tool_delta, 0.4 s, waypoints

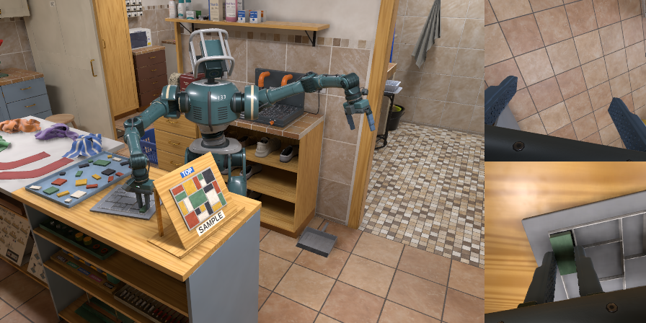R -418 855 1333, 0 100 1, -97 0 24, 23. L 520 573 1514, 34 93 -14, 43 -28 -86, 110. Base. Camera 1756, 0 44 90, 100 0 0

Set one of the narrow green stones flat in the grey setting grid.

R500500506501501500515 L500500500 B500500500
